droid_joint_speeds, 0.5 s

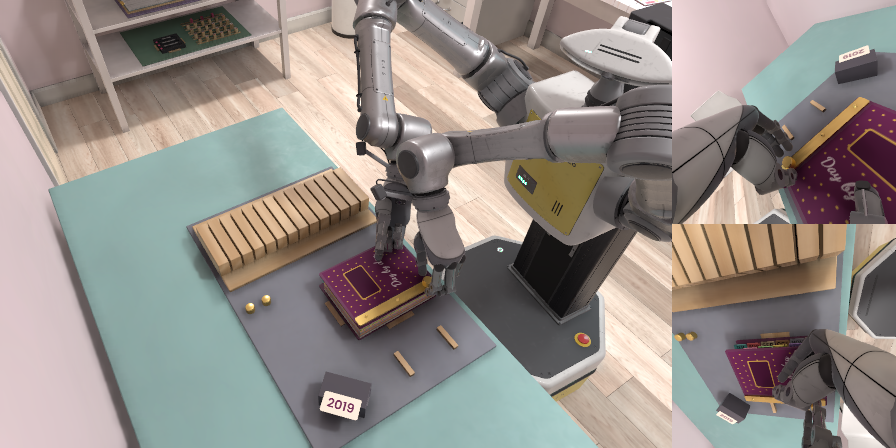R joints 125 54 -114 114 -83 23 35, 579 29 84, 62 76 -18, -12 -14 -98, 0, tips 17 39 134, 17 63 135, 7 47 80, -11 43 71. L joints 138 40 -116 118 122 -87 166, 524 118 70, 1 -1 -100, -6 -100 1, 26, tips 15 -29 134, 26 -72 135, 7 -71 135, -11 -43 71. Torso joints 420. Base. Camera 935 540 853, -30 -59 -75, -89 45 1

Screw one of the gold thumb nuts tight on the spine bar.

[0.00, 0.00, 0.00, 0.00, -0.01, 0.00, 0.01, 0.98, 0.000, 0.000, 0.000, 0.000, 0.000, 0.000, 0.000, 0.000, 0.000, 0.000, 0.000, 0.000, 0.11, -0.22, -0.27, -0.31, 0.51, 0.02, 0.21, 0.75, 0.000, 0.000, 0.000, 0.000, 0.000, 0.000, 0.000, 0.000, 0.000, 0.000, 0.000, 0.000, 0.002, 0.000, 0.000, 0.000]
